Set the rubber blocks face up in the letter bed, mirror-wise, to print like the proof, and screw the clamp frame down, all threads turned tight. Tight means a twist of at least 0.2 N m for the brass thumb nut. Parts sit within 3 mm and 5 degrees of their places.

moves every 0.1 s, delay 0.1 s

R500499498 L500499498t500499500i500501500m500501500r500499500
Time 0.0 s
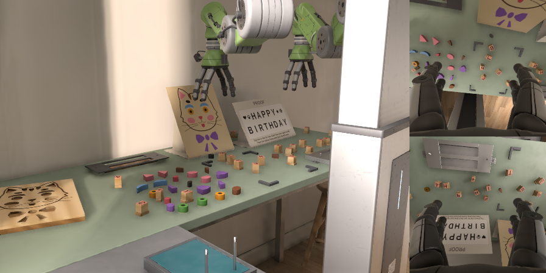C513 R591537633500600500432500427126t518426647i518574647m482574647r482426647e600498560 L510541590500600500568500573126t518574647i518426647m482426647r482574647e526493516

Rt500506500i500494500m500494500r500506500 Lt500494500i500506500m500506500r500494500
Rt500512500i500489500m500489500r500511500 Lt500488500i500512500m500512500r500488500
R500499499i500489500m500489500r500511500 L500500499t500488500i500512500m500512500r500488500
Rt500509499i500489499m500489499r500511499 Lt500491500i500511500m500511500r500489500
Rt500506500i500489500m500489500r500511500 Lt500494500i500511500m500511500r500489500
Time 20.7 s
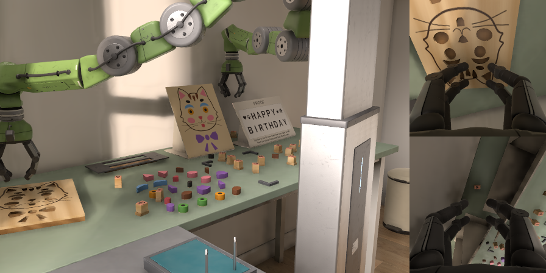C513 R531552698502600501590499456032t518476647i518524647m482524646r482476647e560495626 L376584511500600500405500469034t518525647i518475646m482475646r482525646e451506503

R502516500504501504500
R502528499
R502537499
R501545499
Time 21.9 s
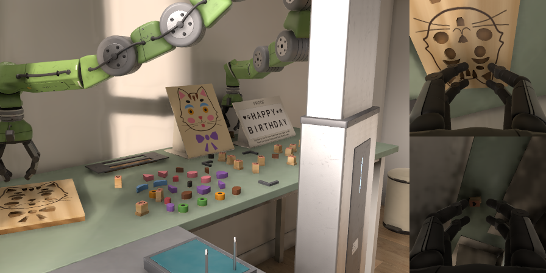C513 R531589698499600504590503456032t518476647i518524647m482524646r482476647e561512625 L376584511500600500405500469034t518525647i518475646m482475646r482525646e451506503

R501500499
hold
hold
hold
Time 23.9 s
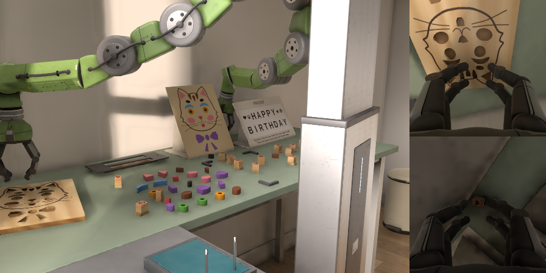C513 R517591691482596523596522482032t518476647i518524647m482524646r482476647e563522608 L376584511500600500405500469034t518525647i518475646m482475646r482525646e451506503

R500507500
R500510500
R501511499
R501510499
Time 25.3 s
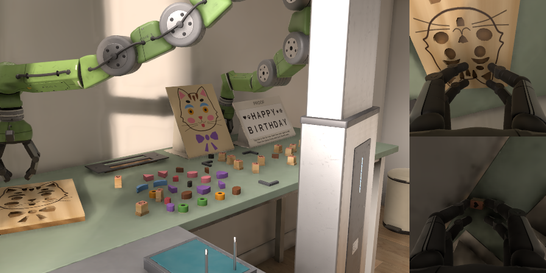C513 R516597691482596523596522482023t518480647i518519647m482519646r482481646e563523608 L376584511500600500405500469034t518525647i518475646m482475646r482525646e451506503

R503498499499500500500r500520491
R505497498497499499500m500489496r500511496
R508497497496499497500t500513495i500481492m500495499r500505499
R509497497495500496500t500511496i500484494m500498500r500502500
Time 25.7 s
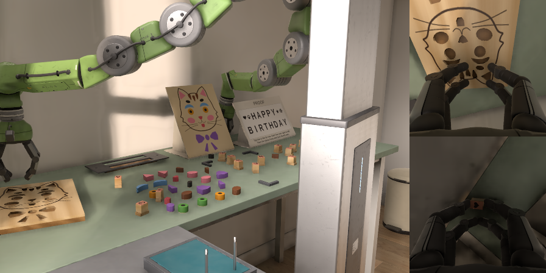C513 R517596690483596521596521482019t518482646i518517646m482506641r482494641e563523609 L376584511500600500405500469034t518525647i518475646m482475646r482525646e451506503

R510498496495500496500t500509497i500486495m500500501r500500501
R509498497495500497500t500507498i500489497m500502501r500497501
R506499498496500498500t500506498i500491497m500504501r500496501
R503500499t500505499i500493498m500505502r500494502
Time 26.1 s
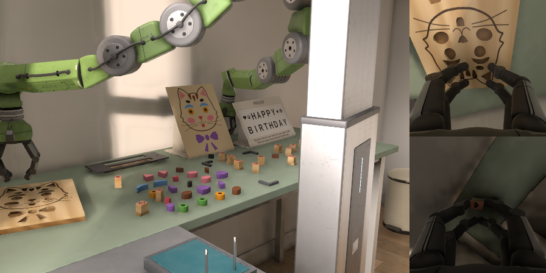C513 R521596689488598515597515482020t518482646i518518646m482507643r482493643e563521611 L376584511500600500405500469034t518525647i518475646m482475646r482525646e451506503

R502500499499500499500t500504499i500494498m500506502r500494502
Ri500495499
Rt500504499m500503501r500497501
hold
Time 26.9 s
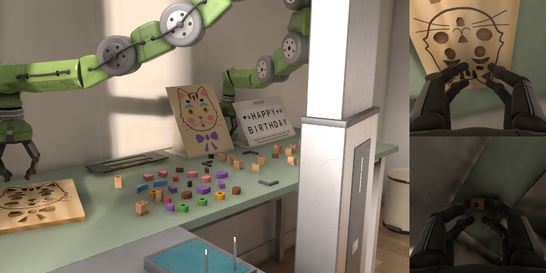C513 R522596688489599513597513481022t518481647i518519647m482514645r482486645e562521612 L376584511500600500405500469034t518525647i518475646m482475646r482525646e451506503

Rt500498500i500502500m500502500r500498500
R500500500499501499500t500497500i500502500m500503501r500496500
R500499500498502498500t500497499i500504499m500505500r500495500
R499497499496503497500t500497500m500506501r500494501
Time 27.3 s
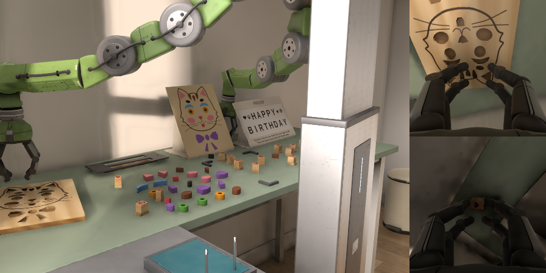C513 R522596688490599512597512481026t518479647i518521647m482515645r482484645e562520613 L376584510500600500405500469034t518525647i518475646m482475646r482525646e451506503

R499497499493504495500t500499500m500506501r500495501
R499497500493504495500i500501500m500505501r500496501
R500497500495504496500r500497501
R501499499497502498500
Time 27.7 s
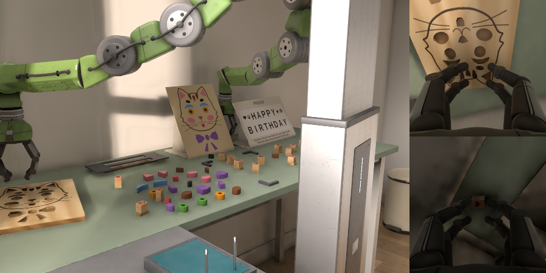C513 R521595688496600505597505475031t518477647i518524646m482521646r482479646e558517618 L376584510500600500405500469034t518525647i518475646m482475646r482525646e451506503

hold
hold
hold
R501499500t500503500i500497500m500498500r500503500 L504498500500499500500
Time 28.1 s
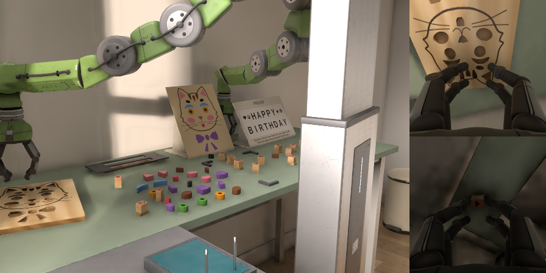C513 R521595688498600502596502473031t518477647i518524647m482523646r482477647e557516620 L376584510500600500405500469034t518525647i518475646m482475646r482525646e451506503

R501499501t500505500i500492500m500493500r500505500 L505498502500497500500
Rt500505500i500490500m500490500r500505500 L507499503500496500500
Rt500505500i500495500m500496500r500505500 L510499503500495500500
Rt500501500i500500499m500496500r500505500 L512498503500493500500
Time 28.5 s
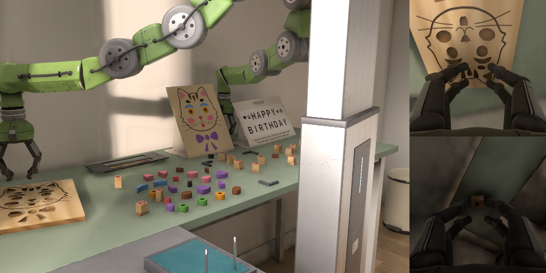C513 R521595688498600502596502473022t518481647i518519647m482518646r482481647e557515620 L377584511500600500406500465034t518525647i518475646m482475646r482525646e453508503

R502499499i500498499m500500501r500503500 L513498504500492500500
R501494499t500510496i500483494m500487495r500513495 L513498505500492500500
R501487499t500520491i500470486m500474487r500525487 L514498506500491500500
R501476500t500527486i500462479m500466479r500532480 L515498506501490500500
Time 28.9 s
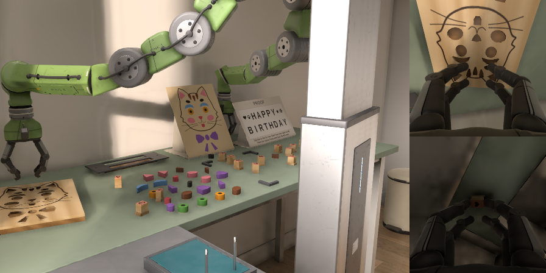C513 R521594688498600502596502473020t518481647i518518646m482514646r482486646e557515620 L382584513500600500410500456034t518525647i518475646m482475646r482525646e458514504

R501467500i500464480m500476485r500524485 L517499506501490501500
R501459499t500527487i500463480m500476486 L517498506501489501500
R501455499m500477486 L517498507501489501500
R501452500 L517498507501489502500
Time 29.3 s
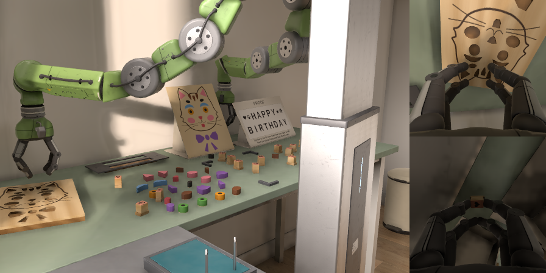C513 R521582688498600503596503473017t518483646i518516646m482504642r482494642e558512618 L388583516498600501418499443034t518525647i518475646m482475646r482525646e466520504

R500453500 L518499507502489502500
R500456500 L518498507502488502500
R501462499 L518498507501488502500
R501469499 L519499507501488503500
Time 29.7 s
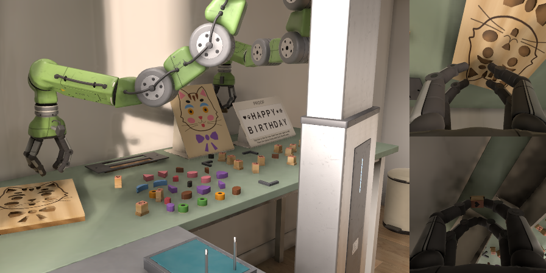C513 R521563688498600503596503473017t518483646i518516646m482504642r482494642e558505618 L395582519494600503429498430034t518525647i518475646m482475646r482525646e474525504

R502475499 L518498507502488503500
R509480497499501499500 L519499507502488503500
R518484494499502499500 L519498507501488504500
R529484490500503500500 L519499507501488504500
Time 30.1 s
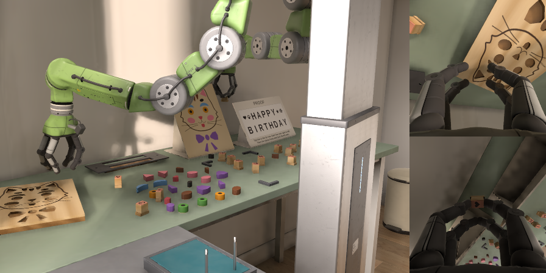C513 R523552688498600502596502473017t518483646i518516647m482504642r482494642e559500618 L402582523489599503443496418034t518525647i518475646m482475646r482525646e484531504

R538482487500504500500 L519499508501488503500
R547483483500506500500e520504481 L519499507501488503500
R552487481499507499500e521513481 L518499507500488503500e510507500
R557496479499507499500e522519480 L518499507500488503500e507502501
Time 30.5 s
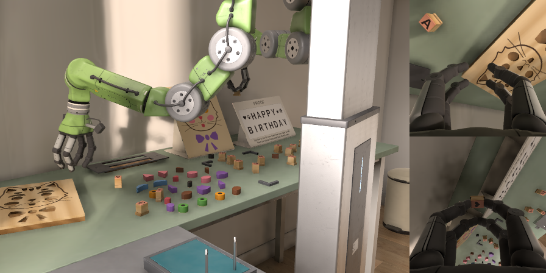C513 R537545683498600503594503467017t518483646i518517647m482504642r482494642e566500611 L410582526483599502458494409034t518525647i518475646m482475646r482525646e493535504

R560502478499508499500e522519478 L517499508500489504500e519503500
R562511476499508499500t500525488i500462478 L518501507500489504500e518506499
R563515475499509499500e518517473 L518500507500489503500e509503499
R563520474499509499500 L517500507500489502500
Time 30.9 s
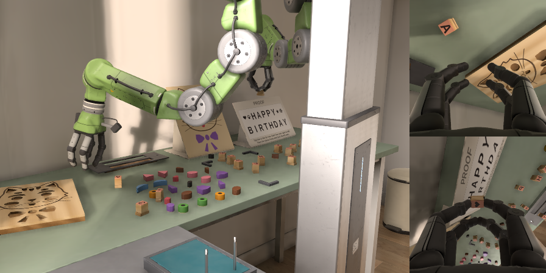C513 R562545674498600504590503457017t518483646i518517647m482504642r482494642e576508601 L417582529478598498475492404034t518525647i518475646m482475646r482525646e501537504

R561523474499509499500 L516501507500489502500
R560526474499509499500 L515502506500489501500
R559528473499509499500 L515502507500490501500
R558530472499509499500 L515503506500491501500
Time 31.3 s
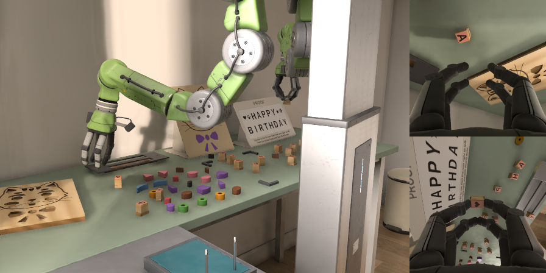C513 R587554664499600503584503445017t518483646i518516646m482504642r482494642e581515589 L423582532476597494491492401034t518525647i518475646m482475646r482525646e506538504

R556531470499509499500 L514503505500491501500
R554531469500509499500e500509483 L512503505500491500500
R551532467500509499500e498509486 L511505505500492500500e501499501
R547532467500508499500 L510507504500493500500
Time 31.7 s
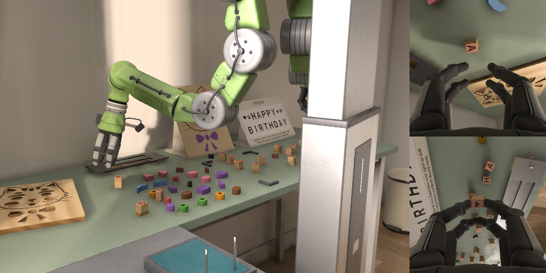C513 R611567653499600503576503435017t518483646i518516646m482504642r482494642e583520582 L429583535476597490505491400034t518525647i518475646m482475646r482525646e509539503

R542531468500507499500 L509508503500494500500
R535530472500506499500 L507508502500495500500
R527528477500505499500 L504508502500495500500
R518522484500503499500 L503507501
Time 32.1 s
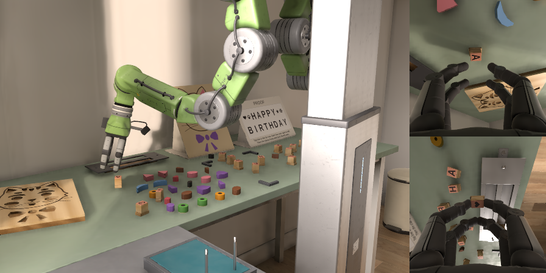C513 R628579640499600503568503427017t518483646i518516646m482504642r482494642e582524578 L432586537477597488514491401034t518525647i518475646m482475646r482525646e511540503

R510516491500502499500 L501504500
R506514497 L501502499
R505513501 L500500499501499500500
R504510503500500499500 L501500499
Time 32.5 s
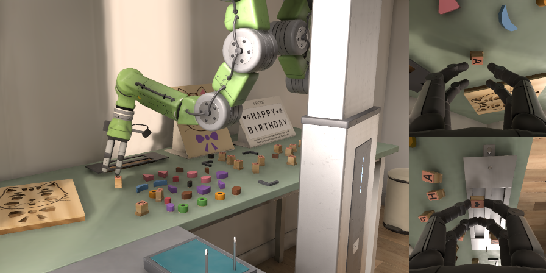C513 R634588636499600503566502425017t518483646i518516646m482504642r482494642e582527578 L433589537477597487517491402034t518525647i518475646m482475646r482525646e511540503

R502507501 L501499500500500500500
hold
L500500499
hold
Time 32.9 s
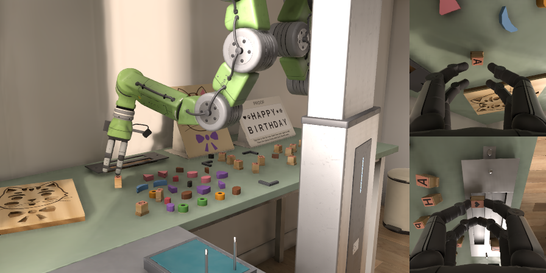C513 R635591637500600502566502425017t518483646i518516646m482504642r482494642e583528579 L433588537477597487517491402034t518525647i518475646m482475646r482525646e511540503

hold
hold
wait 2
L499500499
hold
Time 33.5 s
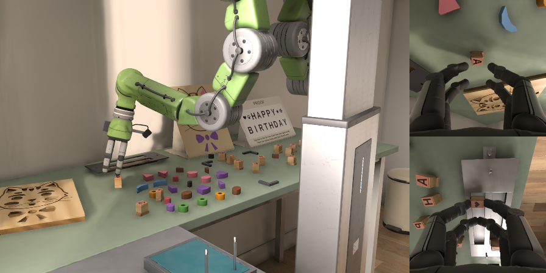C513 R635591637500600503566502425017t518483646i518516646m482504642r482494642e583528579 L433589537477597487517491402034t518525647i518475646m482475646r482525646e511540503

hold
hold
R501501500500501499500 L500507499
R502502500499501498500 L499515499500499500500
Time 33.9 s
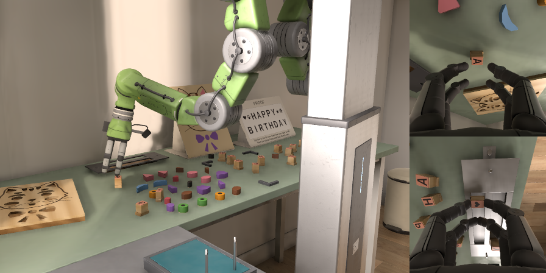C513 R635591637500600503566502425017t518483646i518516646m482504642r482494642e583528579 L433589537477597487517491402034t518525647i518475646m482475646r482525646e511540503

R502504500 L499515499
R501505500 L499510500
R502505501 L500505499
R503504502
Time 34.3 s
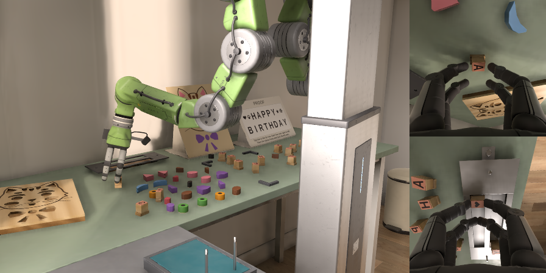C513 R635593638502600502565500424017t518483646i518516646m482504642r482494642e583529579 L432595537478597487518491402034t518525647i518475646m482475646r482525646e511541503

R503502502 L501500499
hold
hold
hold
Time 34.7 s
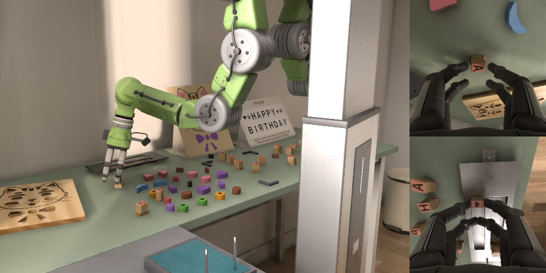C513 R636593638502600502565500424017t518483646i518516646m482504642r482494642e584529580 L432595537478597487518491402034t518525647i518475646m482475646r482525646e511541503

Rt500513495i500479491m500488494r500512494 Lt500494500i500505500m500505500r500495500
Rt500499500i500499500m500499500r500501500 Lt500488500i500511500m500511500r500489500
Ri500501500m500501500r500499500 Lt500496499i500505499m500505499r500495499
Rt500499500i500501500m500501500r500499500 Lt500488495i500517494m500517494r500483494
Rt500499500i500501500m500502500r500499500 Lt500481491i500529486m500527487r500473487
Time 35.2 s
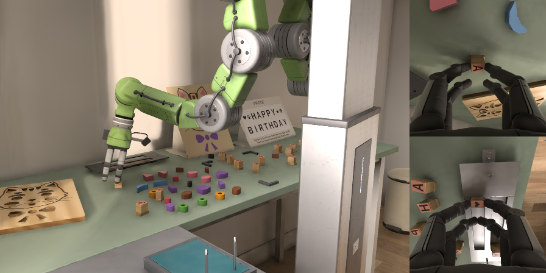C513 R636593638502600502565500424021t518481646i518518647m482506643r482493643e584529580 L432595537477597487518491402021t518518647i518481647m482482646r482518646e511541503

R500499499t500498500i500502500m500502500r500498500 L500498500t500475487i500535481m500532482r500468482
R500492499t500496500i500503500m500503500r500497500 L502489501t500476488i500534482m500522487r500478487
R500485499t500497500 L505478504500501500500t500475488i500534482m500521488r500479488
R499484502500502500500t500499500m500508502r500493502 L512469507500503500500
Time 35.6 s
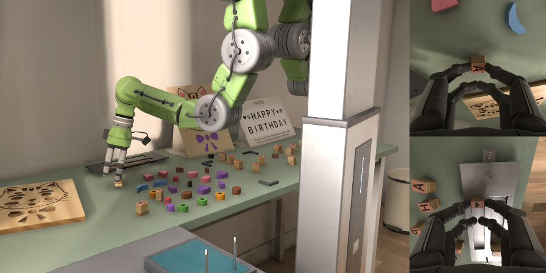C513 R636591638502600502565500424027t518478646i518521647m482508643r482490643e583528580 L433592537477597487518491402017t518516645i518483645m482495641r482505641e511540503

R498487506500503500500t500501500m500510503r500491503 L520466511500505500500
R496487512500504500500m500510503r500491503 L532470515500509500500
R494485518500505500500m500507502r500493502 L542475517500512499500
R492483523500507500500m500504501 L552481519500515499500
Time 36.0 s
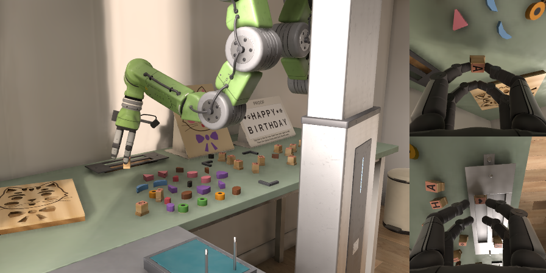C513 R634585642503600502562500421028t518478646i518522647m482518646r482482646e585527582 L443579543476596490508492401017t518516645i518483646m482495641r482505641e516539501

R489483526500508501500 L558487520500518499500
R488482531500509501500m500502500 L563492521500521499500
R486482534500509501500 L565496521500523499500
R485482537500510500500 L566499521500524499500
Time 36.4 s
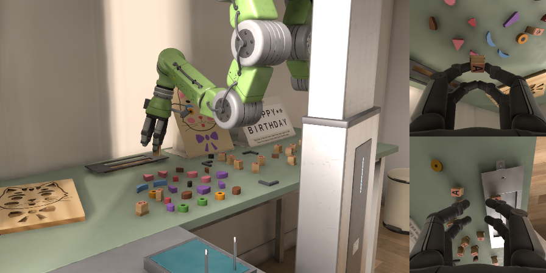C513 R630579652502600501553500415028t518478646i518522647m482521646r482479646e587525587 L464574551474596495485491401017t518516645i518483646m482495641r482505641e523538495

R484482538500511500500r500499500 L566502520500525499500
R483481540500511501500 L566503519500527499500
R482480541501511501500 L567504519500528498500
R482481542501511501500 L567505520500528498500
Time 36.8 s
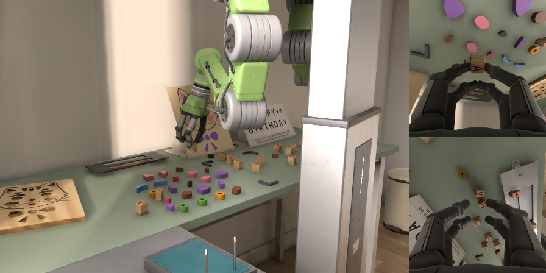C513 R623571671502600500538499407028t518478646i518522647m482522646r482478646e591521603 L495574561473596505447490416017t518516645i518483646m482495641r482505641e523537485

R482481542501512501500 L566506520500529498500
R482481542501512501500 L566507519501529498500i500535481
R481481541501512501500 L566507519501529499500
R480481540501512501500 L566507520500530499500
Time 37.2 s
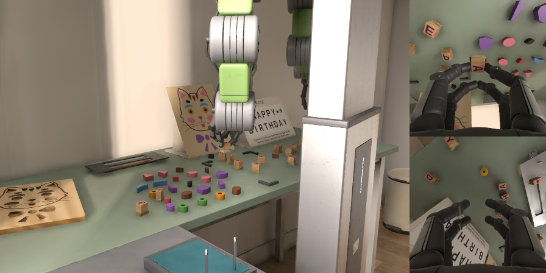C513 R615563689501600500521499402028t518478646i518522647m482522646r482478646e592515618 L522577570478596515418490443017t518516645i518483646m482495641r482505641e520539490

R480481540501512500500 L566506520500530498500
R481482538501512500500 L566506521500529498500
R481483536501512501500 L566506521500529499500
R480484534501512501500 L566505522500529499500
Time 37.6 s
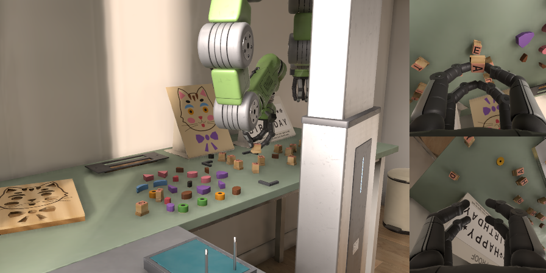C513 R607557704501600499506499400028t518478646i518522647m482522646r482478646e591509630 L546579579485597521403490477017t518516645i518483646m482495641r482505641e523540499

R480484531501511500500 L565504522500528498500
R480485527501511500500 L565502524501527498500
R480487523501511500500 L565501525501526498500
R480489519501511500500 L564499526500525499500
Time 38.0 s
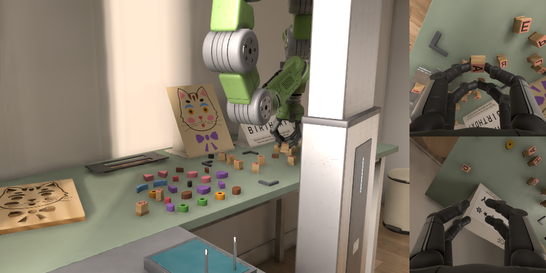C513 R597550719500600499486499401028t518478646i518522647m482522646r482478646e588498644 L576581591496597525403490520017t518516645i518483646m482495641r482505641e536537516

R480491516501510500500 L563497527500524499500
R480494512501510500500 L563496528501523498500
R481496508501509500500 L562497529501522498500
R482498505501508500500 L558498528501519499500
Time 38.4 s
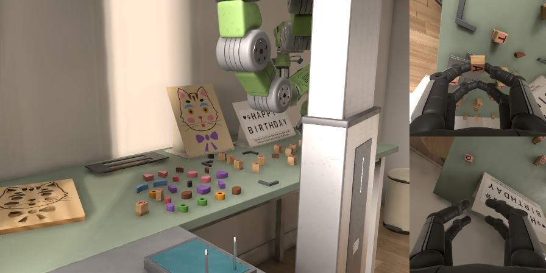C513 R590548725500600499473499404028t518478646i518522647m482522646r482478646e585495649 L599581601503597525413491548017t518516645i518483646m482495641r482505641e548532527

R484499503501507500500 L554499526501517499500
R486500501501506501500 L546504522501515498500
R489500500500505501500 L536508518501513498500
R492500498500504500500 L522510510501509499500
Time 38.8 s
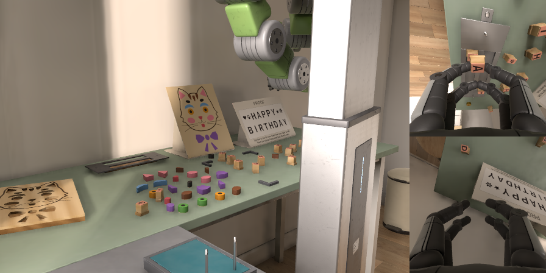C513 R583548728500600500463500407028t518478646i518522647m482522646r482478646e581494650 L622581613509597523427491568017t518516645i518483646m482495641r482505641e563518541

R495499498 L511509504501505499500
L502512498
L497512496
L496510495500500499500
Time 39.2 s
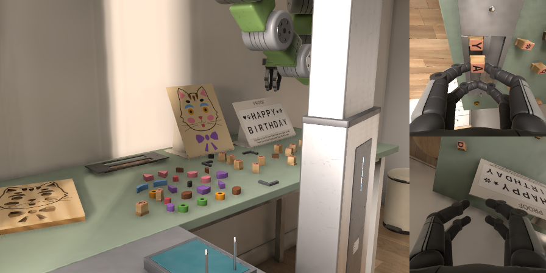C513 R581548728500600500460500408028t518478646i518522647m482522646r482478646e580494650 L628587616512597523433491574017t518516645i518483646m482495641r482505641e568512546

L498506497
Lt500477489i500536480
hold
hold
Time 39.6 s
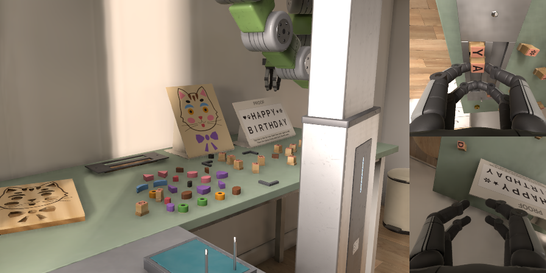C513 R581548728500600500460500408028t518478646i518522647m482522646r482478646e580494650 L627589615513597522433492574017t518516645i518483646m482495641r482505641e567513546

hold
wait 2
R500498497 L499499497
R499497496
L499499497
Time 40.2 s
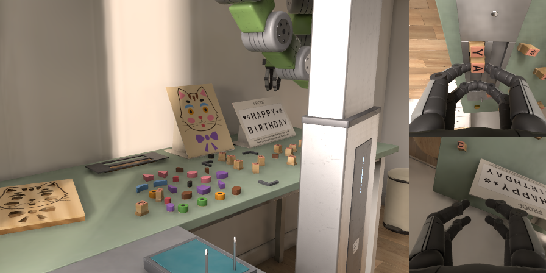C513 R581548728500600500460500408028t518478646i518522647m482522646r482478646e580494650 L627589615513597522433492574017t518516645i518483645m482495641r482505641e567513545

hold
hold
hold
L500501499499499501500
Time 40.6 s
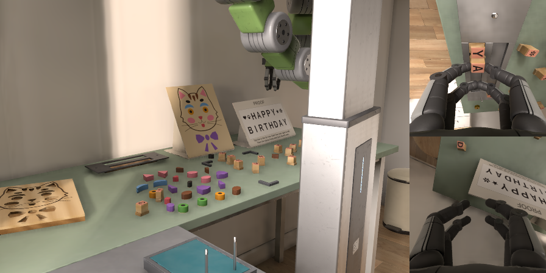C513 R580548727500600500460500408028t518478646i518522647m482522646r482478646e580495650 L627589615513597522433491574017t518516645i518483645m482495641r482505641e567514545

L501503500498498501500e510479510
L501504500499498501500e509480509
L499505498e505490505
L497506495e500501501
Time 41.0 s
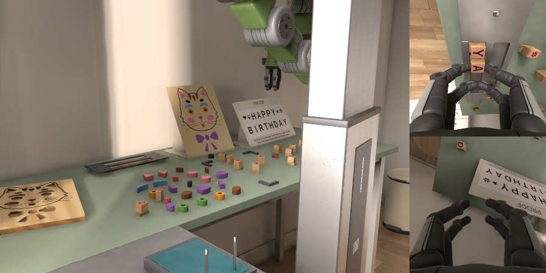C513 R581548727500600500460500408028t518478646i518522647m482522646r482478646e580494650 L627592615511597521432492573017t518516645i518483645m482495641r482505641e570508548

L496503495e498504499
Le499503500
hold
hold
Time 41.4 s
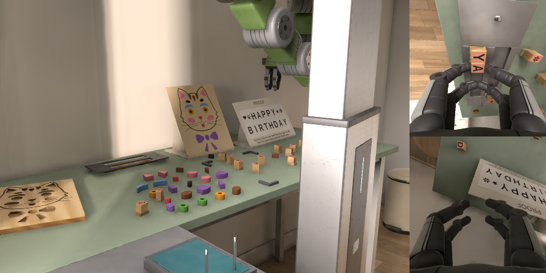C513 R580548727500600500460500408028t518478646i518522647m482522646r482478646e580494650 L626593614511597521432492573017t518516645i518483645m482495641r482505641e569510547

hold
Lt500488496i500520492m500511495r500489495
R499499498 Lt500499500i500501500m500501500r500499500
R498499499 Lt500501500i500499500m500499500r500501500
R497499499 Lt500501500i500498500m500499500r500501500
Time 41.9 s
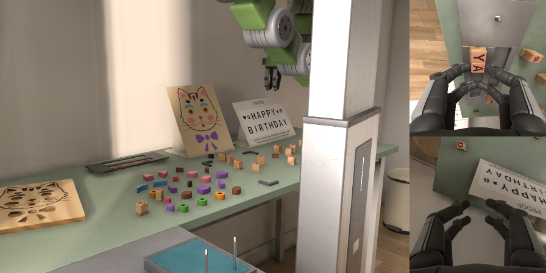C513 R580548727500600500460500408028t518478646i518522647m482522646r482478646e580494650 L626593614511597521432492573019t518517646i518482646m482494642r482506642e569510547

R497499499 Lt500502499i500499499m500499499r500501499
R496499499 L500498498i500499500m500498500r500502500
R495498499 L500491498i500499500
R493498498 L498484498m500499500r500501500
